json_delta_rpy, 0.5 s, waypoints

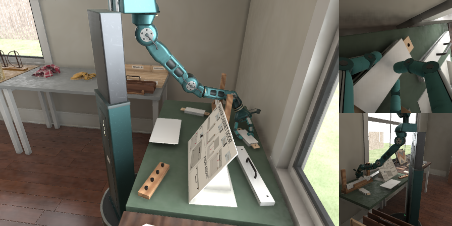R 533 -349 33, -22 -73 -64, -92 -6 38, 38, tips 0 -36 152, 4 3 141, -35 20 152. Base. Camera -389 -1009 712, 46 76 -47, 86 -51 2

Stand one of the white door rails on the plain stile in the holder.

{"arm": {"position": {"x": 4.3, "y": 8.8, "z": 43.0}, "rotation": {"roll": -1.7, "pitch": 0.9, "yaw": 2.2}, "grip": 0.16, "thumb": {"thumb_x": 0.0, "thumb_y": 27.2, "thumb_z": -9.8}, "index": {"index_x": 0.1, "index_y": 0.2, "index_z": 0.3}, "middle": {"middle_x": 36.2, "middle_y": -20.1, "middle_z": -16.1}}}
